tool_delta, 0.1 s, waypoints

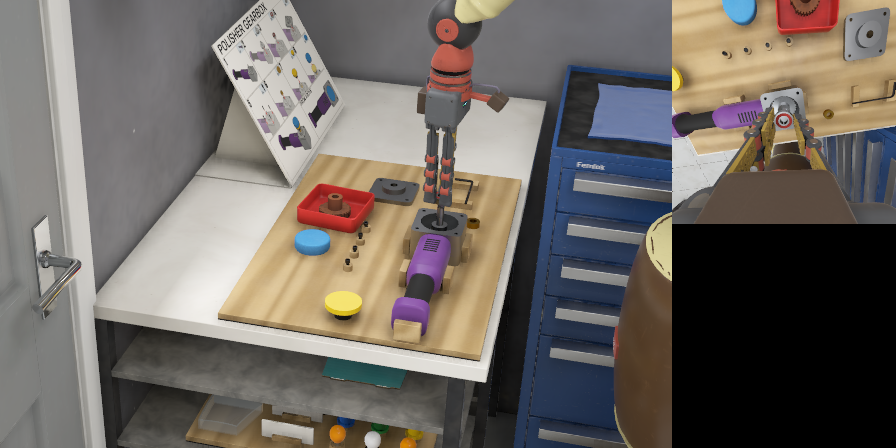R 193 811 1630, 0 100 0, 37 0 93, 30. Base. Camera 943, 1 48 88, 100 -2 0

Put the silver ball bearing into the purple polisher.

R501500500500500500488 B500500500
